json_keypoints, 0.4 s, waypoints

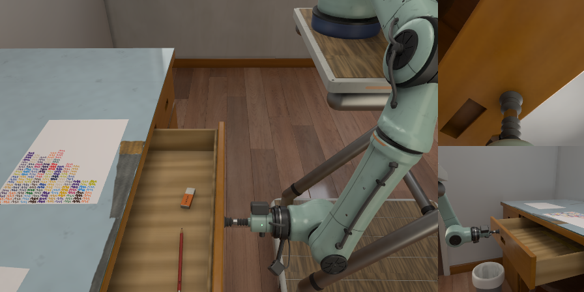R 565 363 712, 100 0 0, 0 82 57, 40. Camera 561 835 1280, 2 -79 -61, -100 -2 -1
{"arm": {"points": [445.2, 363.0, 711.7, 565.2, 338.0, 694.8, 565.2, 387.1, 729.3]}}

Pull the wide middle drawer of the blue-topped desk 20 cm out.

{"arm": {"points": [438.4, 363.1, 710.8, 558.4, 338.3, 693.9, 558.4, 387.4, 728.4]}}
